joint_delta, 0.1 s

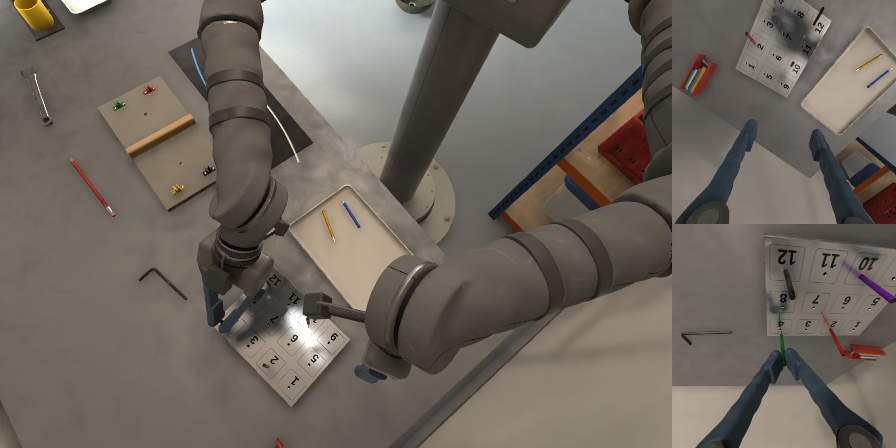R joints 86 2 -103 48 -125 63 -148, 785 11 85, 53 7 -84, -14 99 0, 4. L joints 92 28 -90 62 -126 112 -78, 670 228 170, 0 0 -100, -97 -26 0, 82. Camera 768 188 760, -32 -18 -93, -60 80 5

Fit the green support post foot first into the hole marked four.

R494498499495499495501496
